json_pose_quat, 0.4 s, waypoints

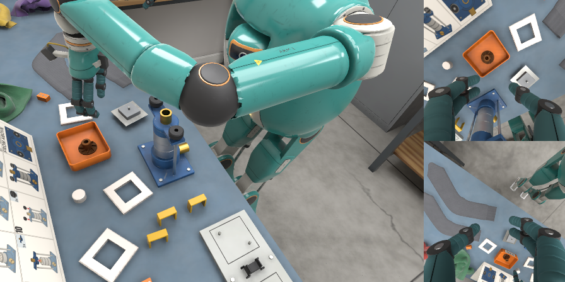R 327 -272 253, 0 0 -100, -63 77 0, 50, tips 0 -34 145, 12 33 146, -12 33 147. L 514 -10 150, 1 0 -100, -54 -84 0, 49, tips 0 34 145, 12 -33 146, -12 -33 146. Base. Camera 560 542 629, -38 -55 -75, -88 45 12
{"right": {"position": [0.327, -0.272, 0.253], "rotation": [0.001, 0.336, -0.942, 0.002], "gripper": 0.050, "thumb": [0.000, -0.034, 0.145], "index": [0.012, 0.033, 0.146], "middle": [-0.012, 0.033, 0.147]}, "left": {"position": [0.514, -0.010, 0.150], "rotation": [0.001, -0.959, 0.283, -0.005], "gripper": 0.049, "thumb": [0.000, 0.034, 0.145], "index": [0.012, -0.033, 0.146], "middle": [-0.012, -0.033, 0.146]}, "base": [0.000, 0.000, 0.000]}

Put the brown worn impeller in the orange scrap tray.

{"right": {"thumb": [0.000, -0.033, 0.145], "middle": [-0.012, 0.034, 0.147]}, "left": {"position": [0.506, -0.011, 0.158], "rotation": [0.001, -0.959, 0.283, -0.001], "gripper": 0.050}}
